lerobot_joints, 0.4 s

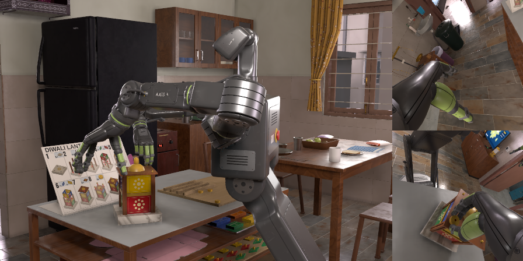R joints 91 44 -95 68 128 -95 -102, 481 -249 215, -1 0 -100, -60 80 1, 17, tips 15 29 124, 24 61 125, 6 60 125, -10 42 56, -22 42 51. L joints 57 119 -46 135 96 -55 26, 314 399 326, 1 0 -100, -100 0 -1, 96, tips 15 12 123, 21 -106 124, 4 -106 125, -13 -107 122, -28 -104 102. Torso joints 450. Base. Camera -273 1419 574, 31 -94 -12, -95 -31 1
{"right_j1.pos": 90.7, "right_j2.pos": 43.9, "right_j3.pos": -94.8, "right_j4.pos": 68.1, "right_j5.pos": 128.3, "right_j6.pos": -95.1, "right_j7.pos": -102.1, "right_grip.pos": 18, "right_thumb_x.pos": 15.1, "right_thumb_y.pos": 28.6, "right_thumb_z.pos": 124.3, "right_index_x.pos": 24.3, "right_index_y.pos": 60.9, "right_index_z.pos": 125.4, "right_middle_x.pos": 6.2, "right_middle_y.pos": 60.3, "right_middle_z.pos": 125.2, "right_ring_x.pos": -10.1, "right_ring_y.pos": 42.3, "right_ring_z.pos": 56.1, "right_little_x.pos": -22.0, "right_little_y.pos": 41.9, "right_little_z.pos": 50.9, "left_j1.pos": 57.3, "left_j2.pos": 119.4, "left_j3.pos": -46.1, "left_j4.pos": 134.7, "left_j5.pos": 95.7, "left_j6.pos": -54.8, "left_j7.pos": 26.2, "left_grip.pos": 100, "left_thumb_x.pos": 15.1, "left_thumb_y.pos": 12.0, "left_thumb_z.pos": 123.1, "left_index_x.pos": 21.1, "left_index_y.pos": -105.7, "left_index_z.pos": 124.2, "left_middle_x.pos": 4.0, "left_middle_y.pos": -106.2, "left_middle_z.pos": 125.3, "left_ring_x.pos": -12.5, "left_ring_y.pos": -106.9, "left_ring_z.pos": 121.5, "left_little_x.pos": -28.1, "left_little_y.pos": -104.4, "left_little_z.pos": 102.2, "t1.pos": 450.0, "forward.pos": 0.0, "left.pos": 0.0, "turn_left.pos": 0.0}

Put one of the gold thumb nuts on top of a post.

{"right_j1.pos": 90.9, "right_j2.pos": 44.0, "right_j3.pos": -94.7, "right_j4.pos": 68.3, "right_j5.pos": 128.4, "right_j6.pos": -95.3, "right_j7.pos": -101.7, "right_grip.pos": 2, "right_thumb_x.pos": 16.2, "right_thumb_y.pos": 40.9, "right_thumb_z.pos": 121.0, "right_index_x.pos": 23.0, "right_index_y.pos": 54.2, "right_index_z.pos": 123.4, "right_middle_x.pos": 5.9, "right_middle_y.pos": 54.9, "right_middle_z.pos": 123.1, "right_ring_x.pos": -10.6, "right_ring_y.pos": 41.8, "right_ring_z.pos": 56.7, "right_little_x.pos": -21.7, "right_little_y.pos": 42.0, "right_little_z.pos": 50.7, "left_j1.pos": 57.3, "left_j2.pos": 119.5, "left_j3.pos": -46.1, "left_j4.pos": 134.7, "left_j5.pos": 95.7, "left_j6.pos": -54.8, "left_j7.pos": 26.2, "left_grip.pos": 100, "left_thumb_x.pos": 15.0, "left_thumb_y.pos": 12.0, "left_thumb_z.pos": 123.1, "left_index_x.pos": 21.1, "left_index_y.pos": -105.6, "left_index_z.pos": 124.2, "left_middle_x.pos": 4.0, "left_middle_y.pos": -106.2, "left_middle_z.pos": 125.3, "left_ring_x.pos": -12.6, "left_ring_y.pos": -106.9, "left_ring_z.pos": 121.5, "left_little_x.pos": -28.2, "left_little_y.pos": -104.4, "left_little_z.pos": 102.2, "t1.pos": 450.0, "forward.pos": 0.0, "left.pos": 0.0, "turn_left.pos": 0.0}
